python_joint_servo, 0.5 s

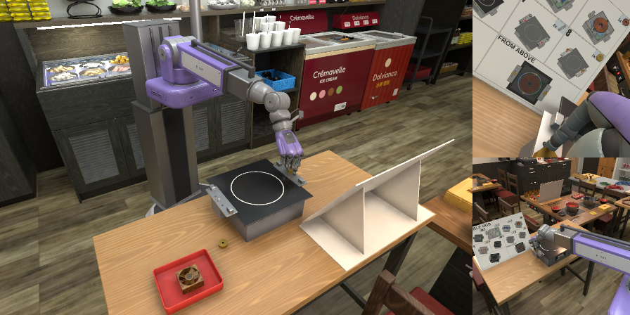R joints 3 83 88 -16 -50 29, 718 -63 112, -1 2 -100, 90 -43 -2, 3, tips 14 30 122, 16 65 123, 7 32 71, -8 28 65, -17 31 57. Torso joints 706. Base. Camera 1140 -759 668, -59 60 -54, 71 70 0
arm.servo_j([0.058, 1.445, 0.088, -0.282, -0.868, 0.506])
arm.gripper.move(0.003)
arm.move_thumb(0.014, 0.030, 0.122)
arm.move_index(0.016, 0.065, 0.123)
arm.move_middle(0.007, 0.032, 0.071)
arm.move_ring(-0.008, 0.028, 0.065)
arm.move_little(-0.017, 0.031, 0.057)
torso.move(0.706)
base.move(0.000, 0.000, 0.000)

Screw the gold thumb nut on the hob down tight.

arm.servo_j([-0.056, 1.454, 0.140, -0.639, -1.296, 1.397])
arm.gripper.move(0.000)
arm.move_thumb(0.018, 0.053, 0.113)
arm.move_index(0.019, 0.041, 0.115)
arm.move_middle(0.007, 0.032, 0.070)
arm.move_ring(-0.008, 0.029, 0.062)
arm.move_little(-0.016, 0.031, 0.058)
